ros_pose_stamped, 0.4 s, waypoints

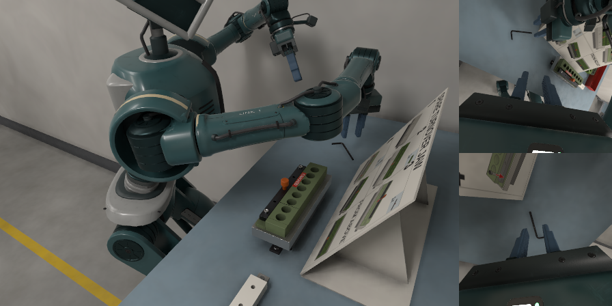R 512 66 84, -1 5 -100, -100 -9 1, 29. L 366 148 224, 28 -46 -84, -19 -89 43, 30. Base. Camera 232 -778 586, -7 83 -55, 100 4 -6
right_pose: {position: {x: 0.5117, y: 0.0662, z: 0.0838}, orientation: {x: -0.738, y: 0.674, z: 0.021, w: 0.015}}
right_gripper: {position: 0.0289}
left_pose: {position: {x: 0.3657, y: 0.1483, z: 0.2238}, orientation: {x: 0.958, y: -0.058, z: 0.160, w: 0.233}}
left_gripper: {position: 0.0296}
base: {forward: 0.0000, left: 0.0000, turn_left: 0.000}

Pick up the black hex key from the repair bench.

right_pose: {position: {x: 0.5217, y: 0.0728, z: 0.0492}, orientation: {x: -0.739, y: 0.674, z: 0.004, w: -0.002}}
right_gripper: {position: 0.0300}
left_pose: {position: {x: 0.3655, y: 0.1482, z: 0.2239}, orientation: {x: 0.957, y: -0.058, z: 0.160, w: 0.233}}
base: {forward: 0.0000, left: 0.0001, turn_left: 0.000}
